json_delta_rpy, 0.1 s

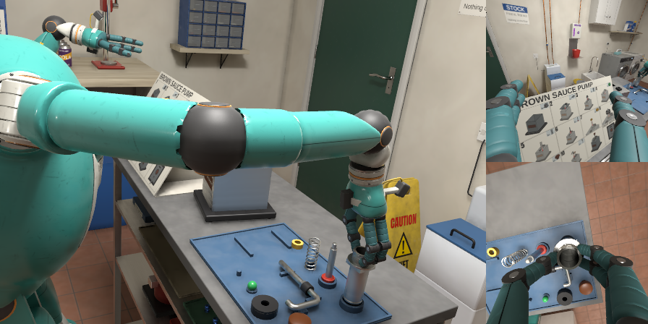R 566 -433 128, 16 -1 -99, -9 -100 0, 26, tips 0 -20 145, 12 23 146, -12 23 146. L 302 428 350, 90 -39 -17, -40 -92 -1, 126, tips 0 75 145, 12 -74 147, -12 -74 147. Base. Camera 36 -1004 559, 40 85 -35, 92 -39 10

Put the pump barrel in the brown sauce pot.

{"right": {"position": {"x": -1.0, "y": 6.0, "z": 21.3}, "rotation": {"roll": 0.3, "pitch": -1.3, "yaw": -0.2}, "grip": 0.09}}
